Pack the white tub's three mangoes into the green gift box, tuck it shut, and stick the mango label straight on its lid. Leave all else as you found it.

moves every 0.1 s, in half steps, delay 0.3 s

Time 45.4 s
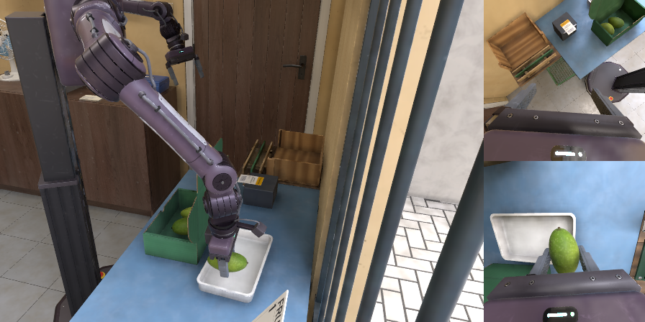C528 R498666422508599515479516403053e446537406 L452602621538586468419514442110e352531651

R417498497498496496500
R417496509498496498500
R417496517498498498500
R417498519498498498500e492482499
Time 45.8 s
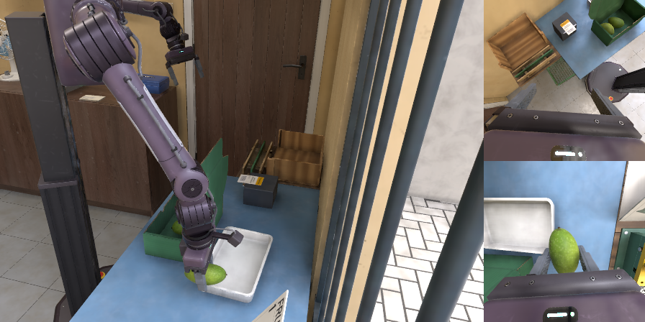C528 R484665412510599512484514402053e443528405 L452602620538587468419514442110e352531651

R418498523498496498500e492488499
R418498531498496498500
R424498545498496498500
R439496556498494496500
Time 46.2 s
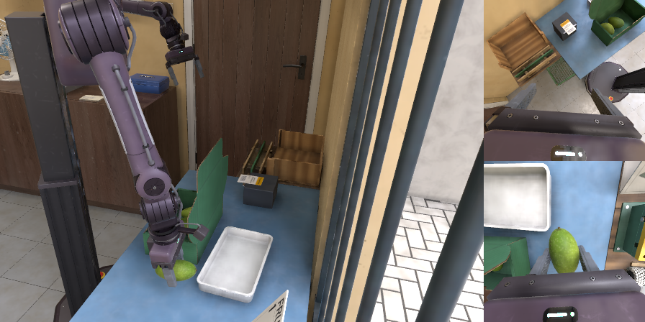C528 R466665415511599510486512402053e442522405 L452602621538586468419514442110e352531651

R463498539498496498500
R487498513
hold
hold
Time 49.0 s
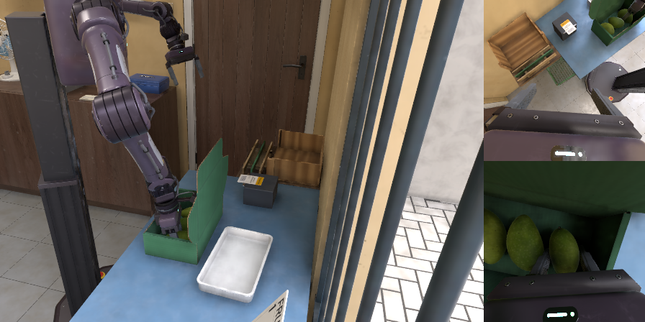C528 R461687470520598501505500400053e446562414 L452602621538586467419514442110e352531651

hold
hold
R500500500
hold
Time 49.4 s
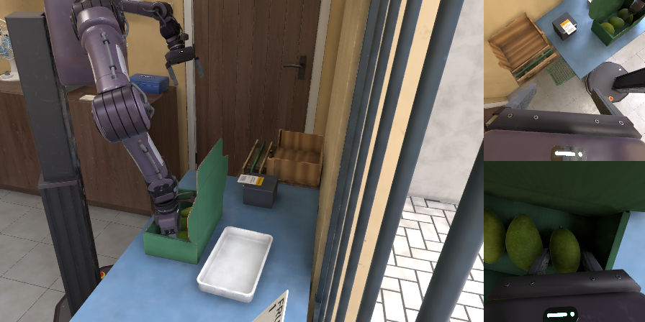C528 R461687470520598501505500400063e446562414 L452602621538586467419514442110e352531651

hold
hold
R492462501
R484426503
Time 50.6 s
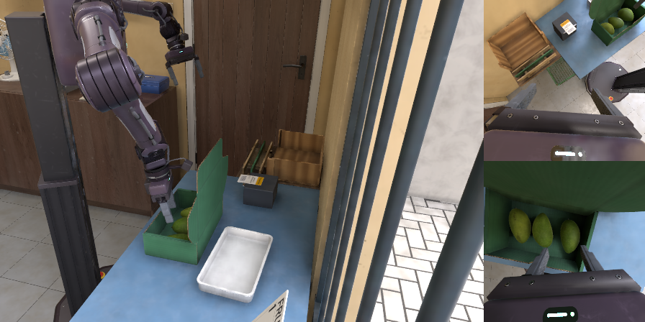C528 R455660471521598501505500400063e445544407 L452602621538586467419514442110e352531651

hold
hold
B499500497
B496499487
B492497473
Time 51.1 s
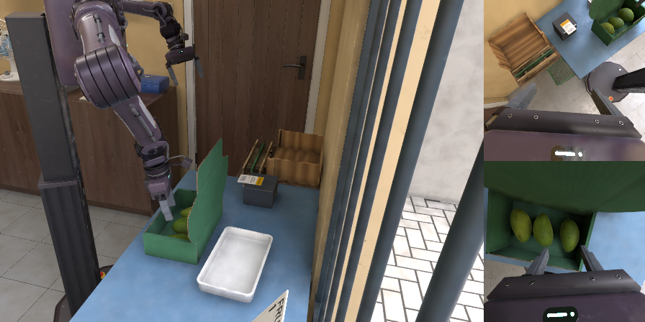C528 R455659471520598501505500400063e445542406 L452602621538586467419514442110e352531651

B488495460
B484494449
B481493439
B479493433
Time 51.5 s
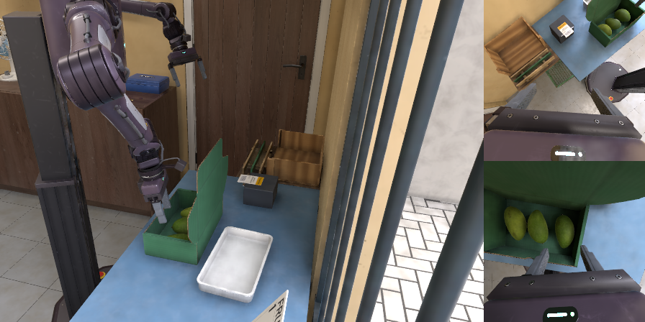C528 R451659466520598500500500400063e438542403 L456602616536586465416514447110e356531651

B478493429
B478492428
B479492430
B480493435
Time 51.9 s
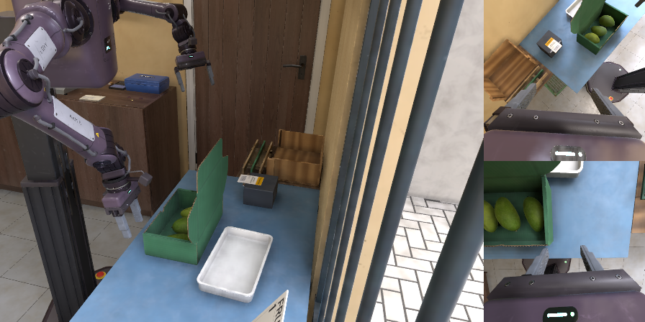C528 R430659448520598496480500402063e409542390 L464602594529586459408514464110e372531649

B483494443
B486495453
B489496464
B493497477
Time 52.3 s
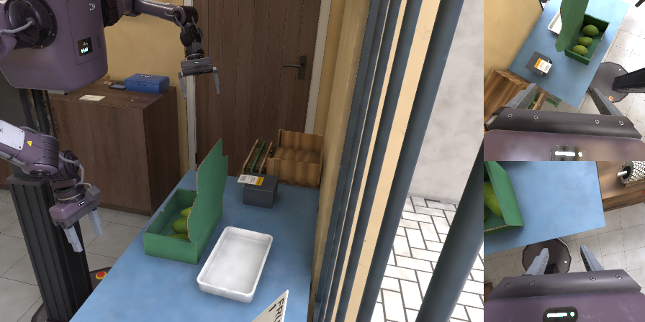C528 R406659434519598492460500408063e372542382 L469602570520587454402514484110e392531642

hold
hold
hold
hold
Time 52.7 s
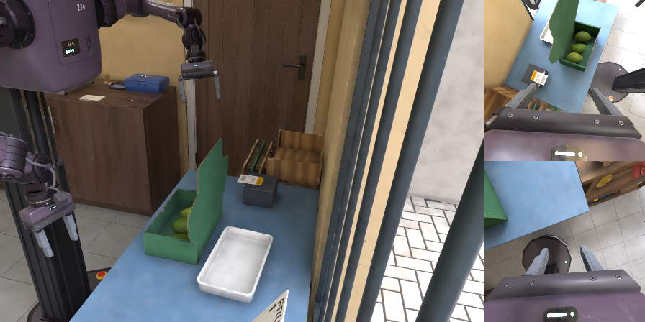C528 R393659430518598490452500412063e351542381 L470602558515587452401514494110e401531637

hold
hold
hold
hold
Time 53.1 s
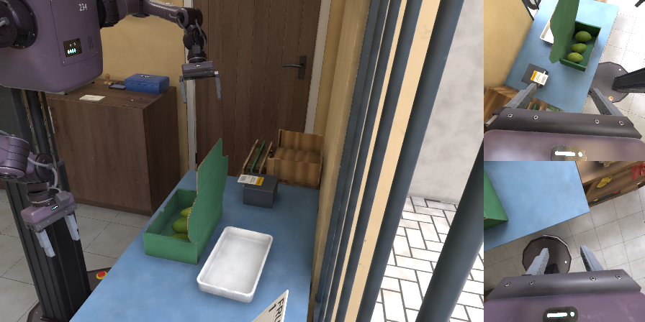C528 R395659430518598490452500412063e351542380 L470602559515586452401514494110e401531637

hold
hold
R522492499502486496497 L518524481497508502460
R544486499504470492500 L540550463493514508460
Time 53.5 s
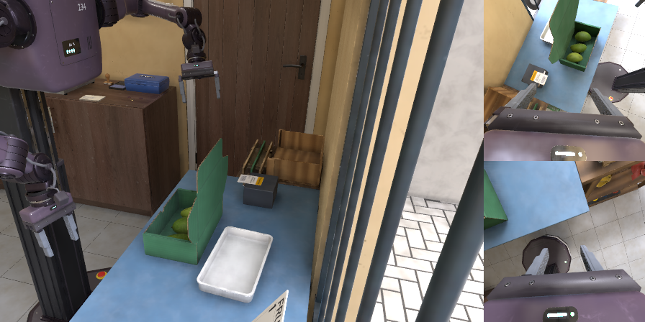C528 R394659430518598490452500412063e351542380 L470602559515586452401514494110e401531637

R553484498504466492500 L551560454493516510460
R555484496504466492500 L551560454493516508500
R553484498504466489500 L548558457492516506500
R549484498504464489497 L543556458493516508460
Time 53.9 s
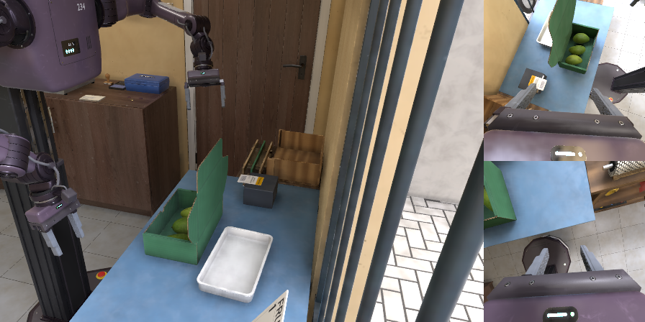C528 R400657430523597495465503406063e351541380 L476609554508585449400510500110e411531635

R547482500504466489500 L543556458493516508460
R549482498506466491497 L546556458492516506467
R552484499506466491500 L546556458492514506500
R553484500503466490497 L542554459495514506500e564524422
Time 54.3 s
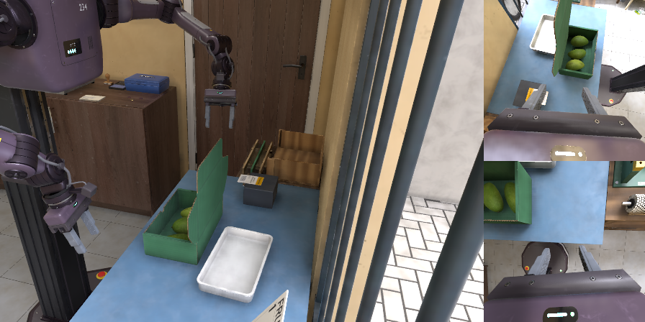C528 R411654429529596504488507401057e352539380 L486621545497583444401504511071e432533625

R550482500503466490500 L522546466498510504500e546520438
R549482498506466491497 L504532475e524518465
R547482500506466491500 L495520486
R547480502504466489497 L495508494
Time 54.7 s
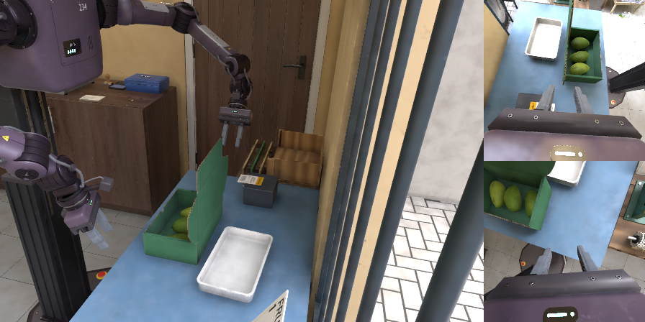C528 R425650429534593516519510402051e353539380 L497635534484579441403499524038e448539610

R548482501503466490500
R550484500504466492497
R550484500504466492500
R550484500503466490497
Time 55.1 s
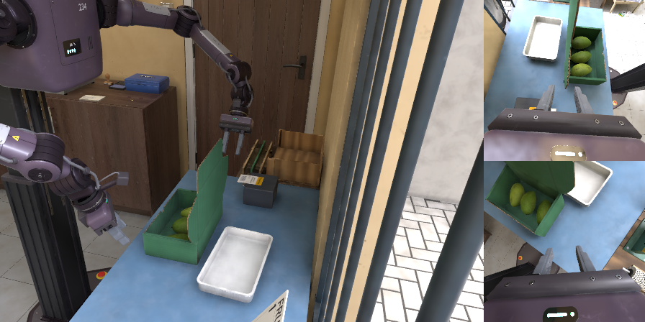C528 R436646429534589529545512411045e356542380 L497639531484579441403499525038e451542605

R547482500504466489500
R547482500506466491500
R547482500504466492500
R547482500503466490500
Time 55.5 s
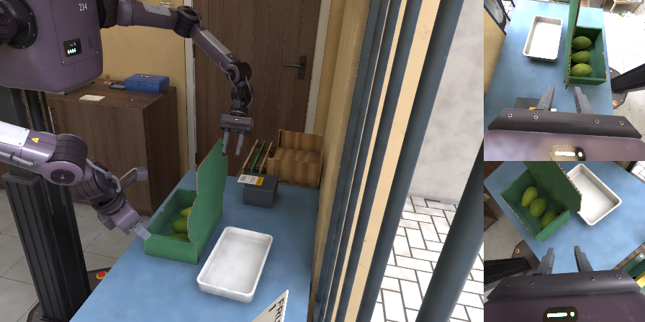C528 R448643429531586540567510427039e361547380 L497640531484579441403499525038e451542605

R546482498503466490500
R546482498504466492500
R547482500504466492500
R544486502503468490500
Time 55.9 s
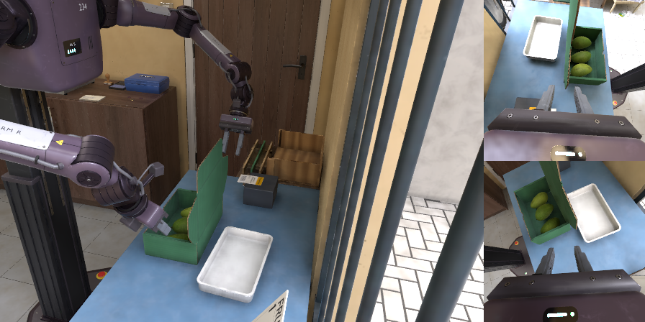C528 R458639428525582551585507448039e371553382 L497639531484579441403499524038e451542605

R534500512502476493500
R522514519502484496500
R509516516
R503508508
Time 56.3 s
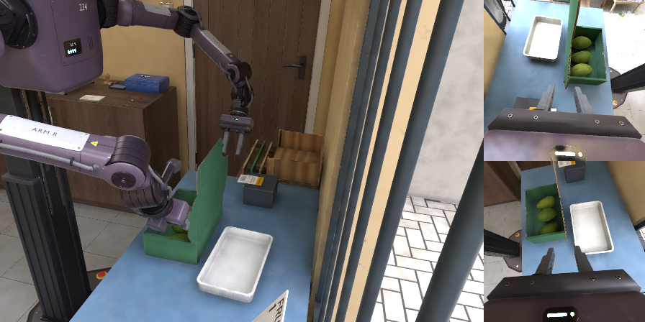C528 R469637428516579558596502470039e385556386 L497640531484579441403499524038e451542605

R497504502
hold
R498498501
hold
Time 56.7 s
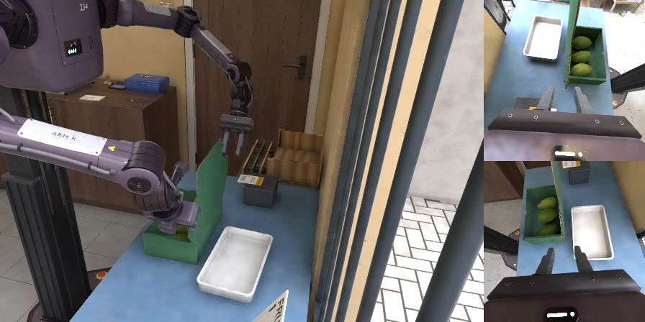C528 R472639431514579560597501475039e391558389 L497639531484579441403499524038e451542605

hold
hold
L496498501
hold
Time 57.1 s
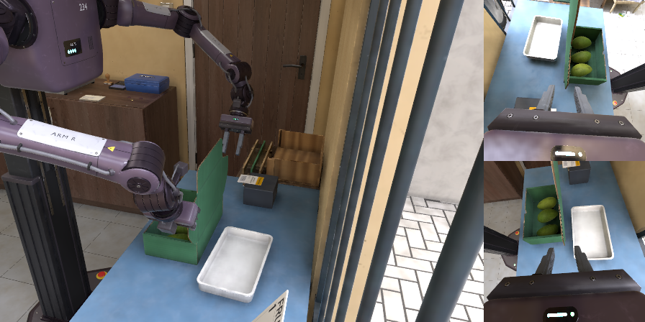C528 R472640431514579560597501475039e391558389 L497639531484579441403499524038e451542605

L497498502
hold
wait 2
R499514516500498500500 L493514490
R502530529 L487530480497500500500
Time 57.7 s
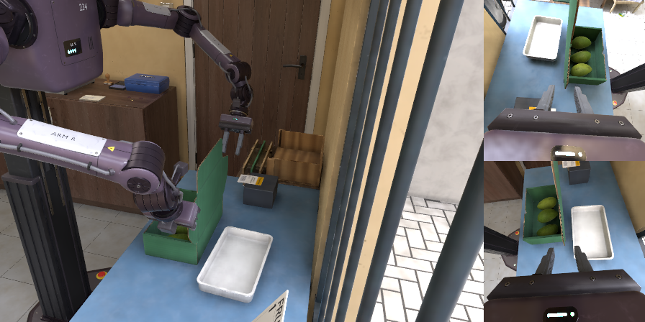C528 R471640431514579560597501475039e391558389 L497639531484579441403499524038e451542606

R502536533499498498500 L488536477
R504536532 L489534478
R502536533 L488534477
R503530530500500497500 L489532478499498498500
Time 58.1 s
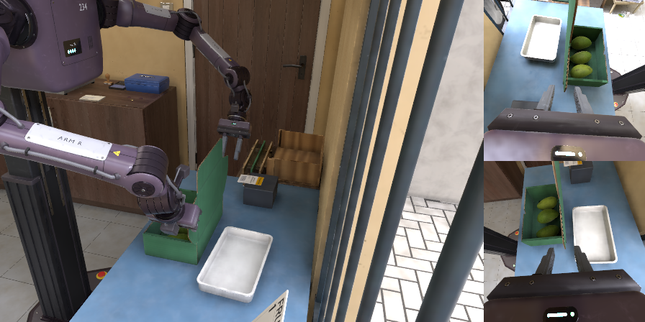C528 R472643434514579560597501476039e392560391 L496643529484579440403499525038e451544604

R500518517 L492518486
L495504496
R497498500500500500500
R497496500500500500461 L497498502500500500462
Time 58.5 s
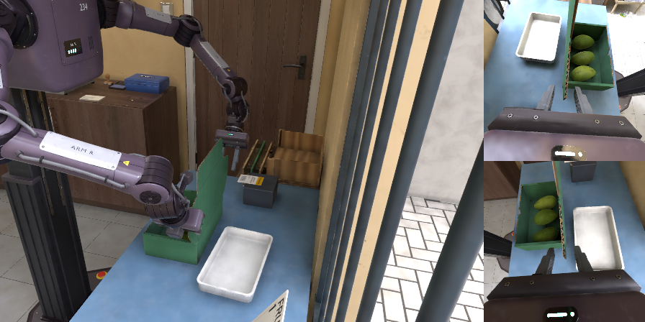C528 R473651441514579560597500477039e395564394 L493651524485578439403500524038e452549601

R498498501
hold
hold
hold
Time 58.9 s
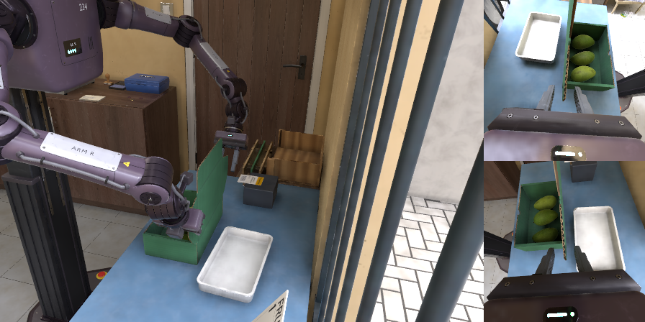C528 R473652442514579560597500477039e395565394 L493652523485578439403500524038e452550600

L497498500
hold
hold
hold
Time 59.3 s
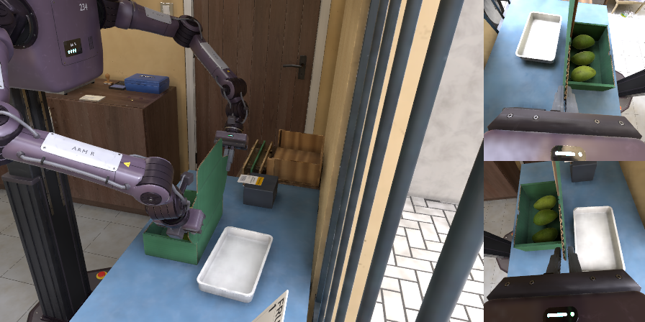C528 R473652442514579560597500477013e395565394 L493652524485578439403500524002e452550600

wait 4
L496498498
hold
hold
R490498503500514500500e483498490 L490498500501486502500
R485498506500530500500 L483498500501470502500
R480498507500536500500 L478498501500464500500
R482498509500536500500 L477498500500464500500
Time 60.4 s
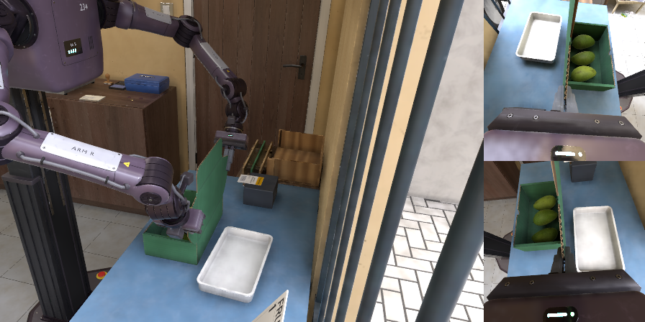C528 R473652442515579560597500476002e395565394 L493652524485578439403500524002e452550601

R484498509500536500500 L480498497500464500500
R486500511500534497500 L482500496500464500500e480502523
R487500512500534497500 L482500496499464498500
R485500514500536497500 L481500494499464498500
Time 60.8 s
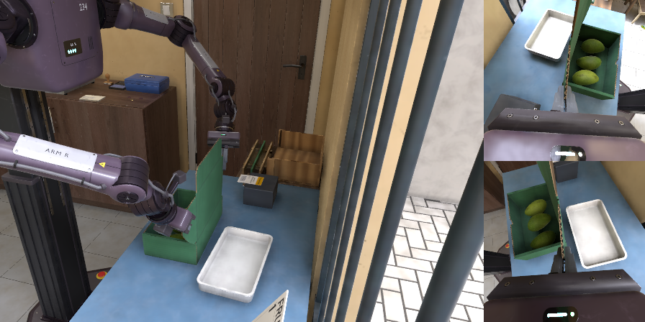C528 R470652443529579554588500453002e383565390 L490652524501578438400500498002e445551610

R485500514499536496500 L481500494499466498500
R486500515501534494500 L481500494498466497500
R489500516501534494500 L481500492498466497500
R489502516501534494500 L481502492496466495500
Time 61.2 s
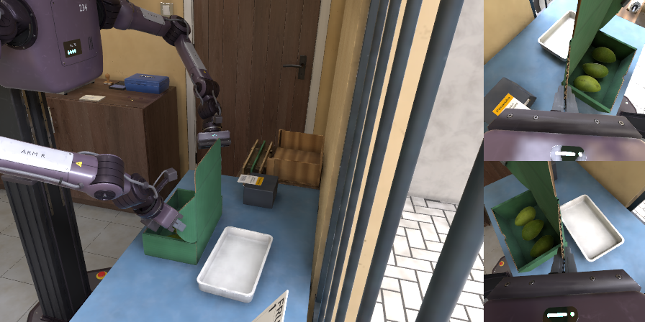C528 R467652445544578544572498430002e372566388 L486652523520578440404502471002e439552616

R488502517501532492500 L480502490496466495500
R488502517501534492500 L480502490495466494500
R489502518503534490500 L482502489495468494500
R490504517502532489500e493528520 L482504489494468495500
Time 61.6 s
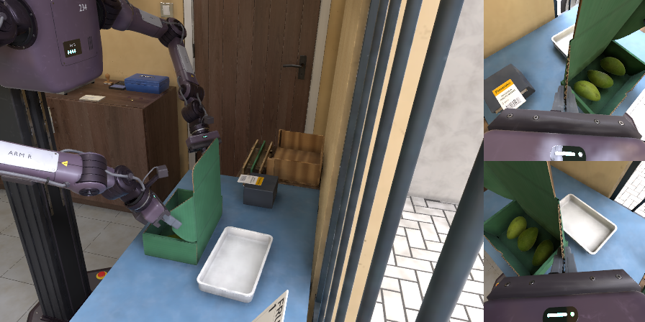C528 R465652447556577531553496415002e366568388 L483652522535576446414504449002e435555618

R492504519502532489500 L483504488492468493500
R492504519503532488500 L482504486491468492500e501540472
R490506520504532485500 L480506487490468490500e502546463
R490508520502530483500 L480508487489468488500
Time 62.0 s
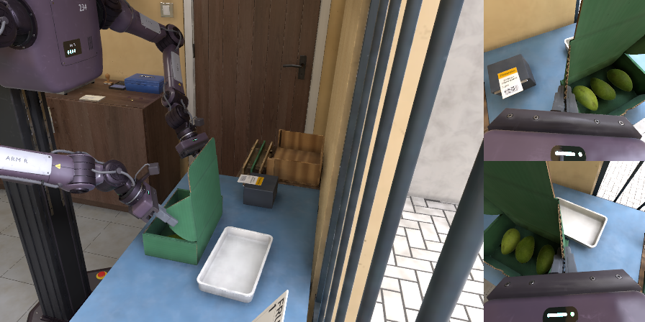C528 R462653451568572513525494403002e362573392 L479653520555572457434505425002e433561616

R489510518504528482500 L480510487488470487500
R489512518504528479500 L482512489486474485500
R488514517502524476500 L480514490487476482500
R486516515501520472500 L480518493486480478500
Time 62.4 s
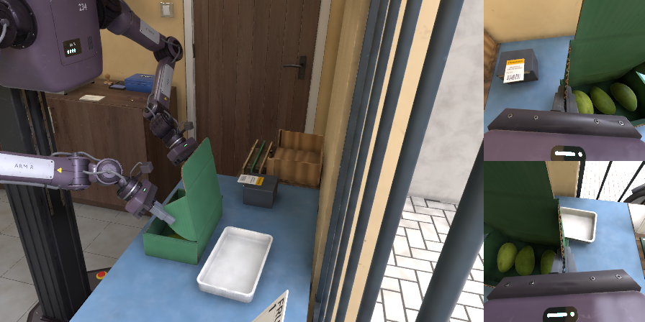C528 R460655454576565496498495400002e361583401 L476654518570564469456504410002e432572608

R485520514499514468500 L481520494485486474500
R486522511498510467500 L480524497487490470500e447556450
R486524508495504466500 L480524500489494468500e436552455
R488526507492502466500 L481526502490498467500e432546453
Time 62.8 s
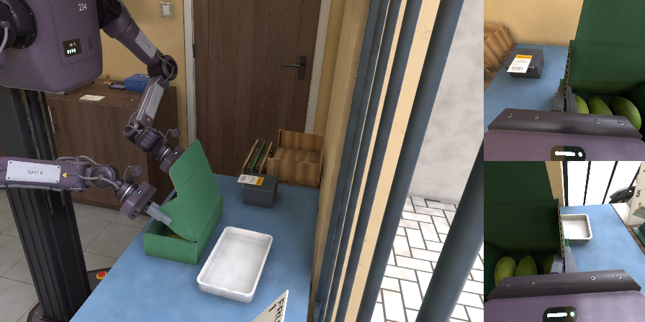C528 R458658457584550481478499402002e359593414 L472657516584550478475500403002e428586595

R488526504492500466500 L487526500490500467500e423542448
R488524504493500468500e504524585 L488524501492500469500e415536444
R492514506496500481500e498514561 L490516503497500482500e444520462
R494506505 L491506502499500496500
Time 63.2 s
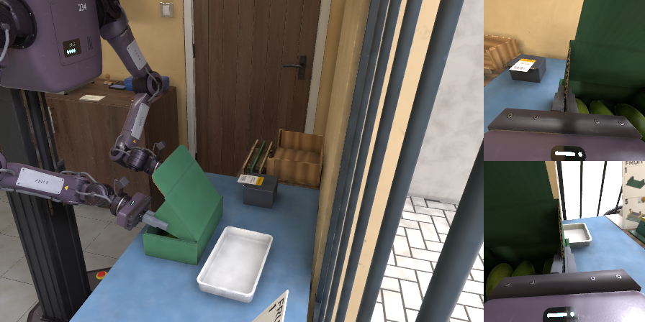C528 R455663459593526475474502403002e359600428 L469663516594525479479497402002e415598584

hold
hold
hold
hold
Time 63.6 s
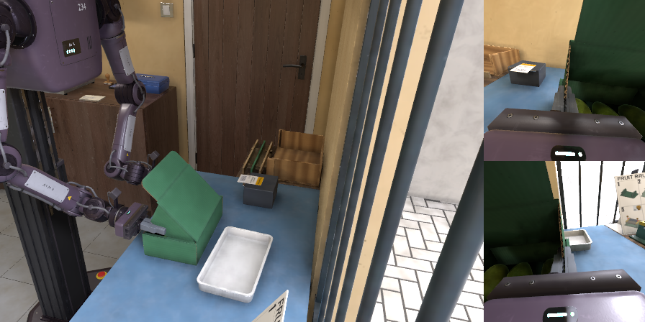C528 R454667459596511474474503403002e359603440 L468666516597510479479497402002e403602576

R498498501500500500516
L497500500
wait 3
R498500501
hold
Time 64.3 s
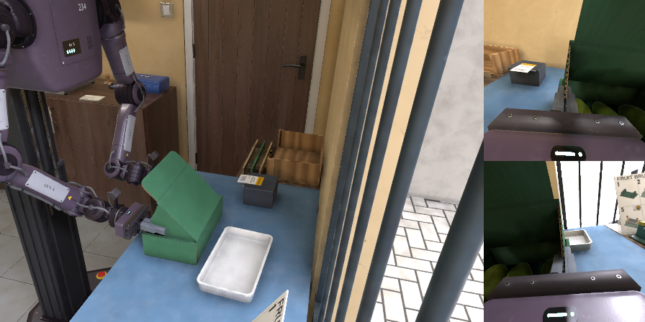C528 R454667459596510474474502403002e359603440 L468666516597510479479497402002e403603576

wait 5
R499498498
hold
hold
hold
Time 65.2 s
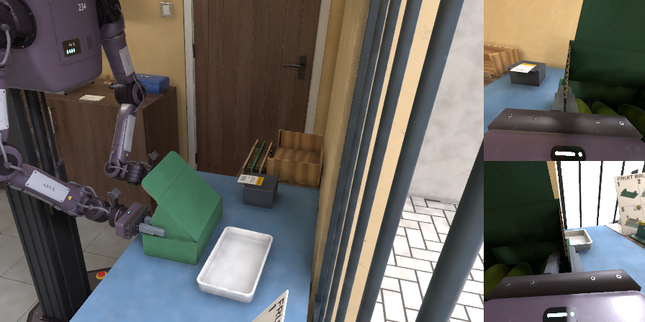C528 R454667459596510474474503403018e359603440 L468666516597510479479497402002e403603576

R472496509e475498504
R445494514500498500540e448496504
R434490512497496502540e438490494
R441486504494492505540e439482478
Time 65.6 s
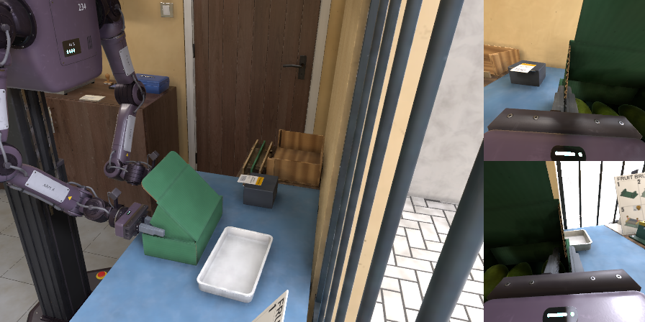C528 R453667459596510474474503403018e359603440 L468666516597510479479497402002e403603576

R456480491487484510540e448474447
R467476480482478513540
R472474476481476514531
R475476476481474514500
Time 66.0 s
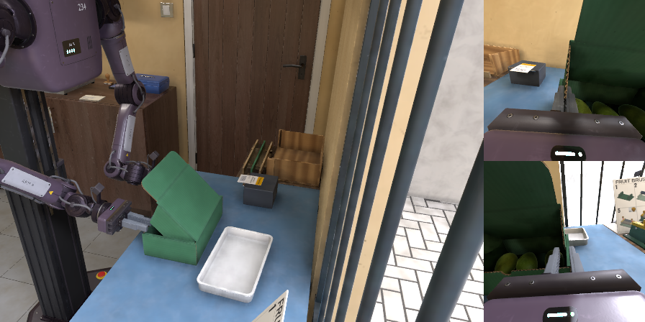C528 R440664461597513479479498402022e347601438 L468666516597510479479497402002e403603575

R476474478481474514500
R477472480481474514500
R481470482480474517500
R487468482480476517500
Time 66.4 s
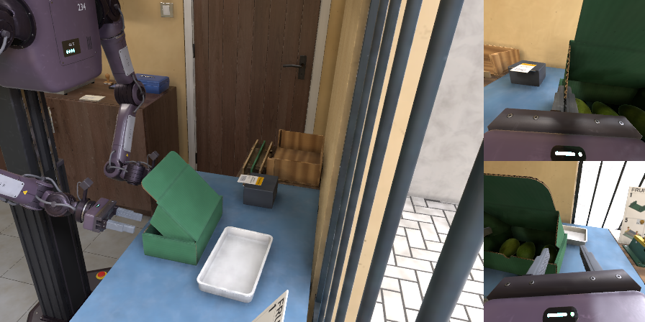C528 R434659456597522495499482402060e341592418 L468666516597510479479497402002e403603575

R493464488481476514500
R500460490481476514500
R510456493481474514500
R516452498482474516500
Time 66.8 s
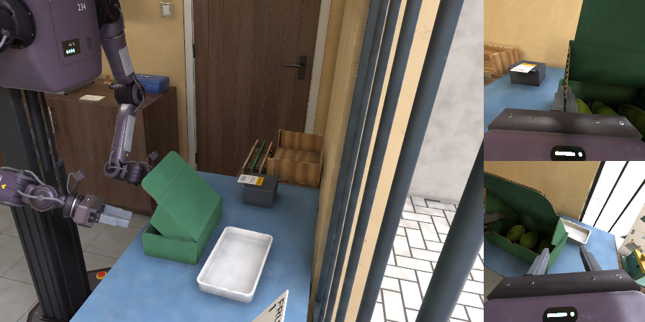C528 R431652452593535509520469407060e342578400 L468666516597510479479497402002e403603575

R520450500480476517500
R523448500479476516500
R524448502481474514500
R524448502482474516500
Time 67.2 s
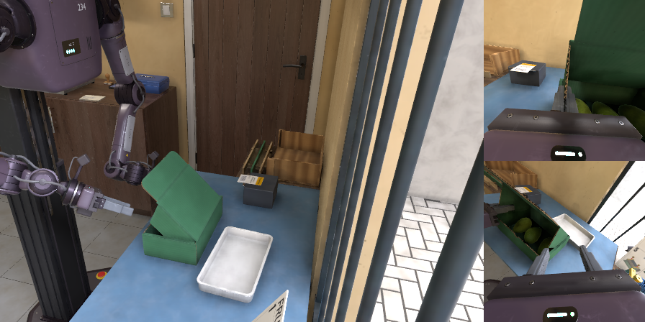C528 R433644450587546519539461417060e346562388 L468666516597510479479497402002e403603575

R524450505482474516500
R524454509482474516500
R527464522480476517500
R530476537480476517500
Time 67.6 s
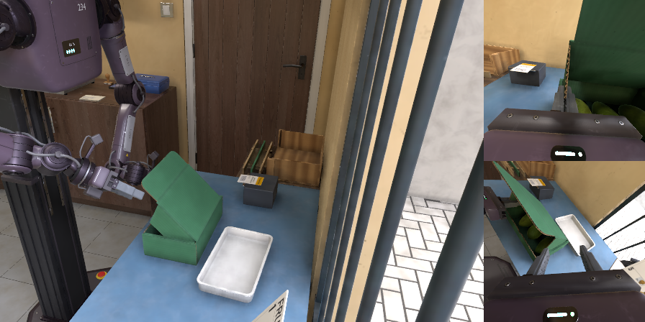C528 R439631450574561527561455435060e350547382 L468666516597510479479497402002e403603575

R534494559482476516500
R538508577481476514500
R541516587481476514500e606618548
R536518588482478516500e618600561
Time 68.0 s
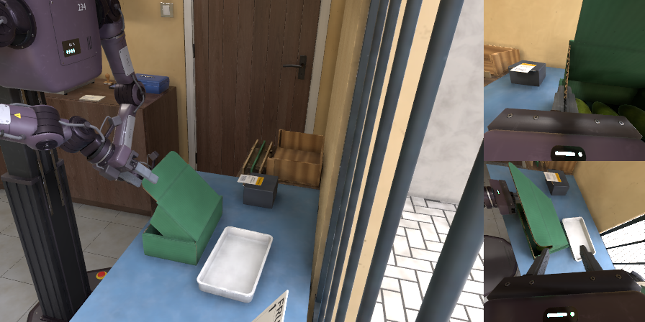C528 R445624455562573530576455452060e354545381 L468666516597510479479497402002e403603575

R522516576487484512500e597570559
R504516562490490507500
R488516541495494504500
R478514527
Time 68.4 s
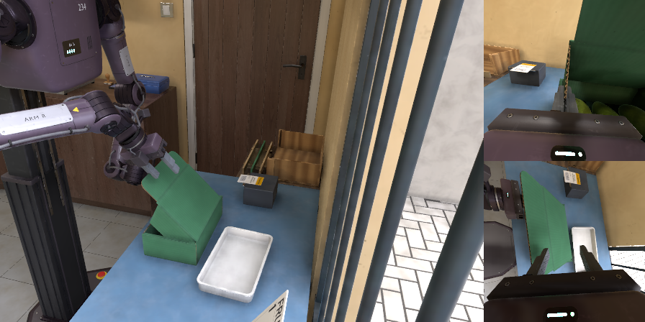C528 R454627472548583529587459472060e375569390 L468666516597510479479497402002e403603575

R475518514
R473524508
R475528506
R476534505
